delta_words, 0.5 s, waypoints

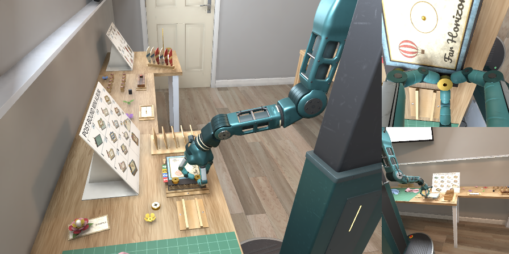R 34 680 763, 0 100 0, 97 0 -23, 23, tips 0 -20 137, 17 10 137, -17 10 137. Base. Camera 709, 1 52 86, 100 -1 0

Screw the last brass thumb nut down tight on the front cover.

R down 1 near 1 cw 44 close 17t500505496i491495493m508495493 B500500500
